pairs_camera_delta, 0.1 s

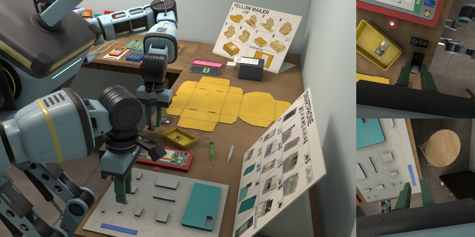R -119 162 817, -4 88 48, -24 46 -86, 22. L -83 13 1283, -5 88 47, -97 -16 19, 23. Base. Camera 676, 4 -88 -48

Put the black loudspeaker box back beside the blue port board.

R: position x=+0 y=+0 z=+0 | L: position x=-13 y=+24 z=-54 rotation rx=-0.1 ry=+0.0 rz=+0.1 grip=-23 | base forward=+0 left=+0 turn_left=+0.0
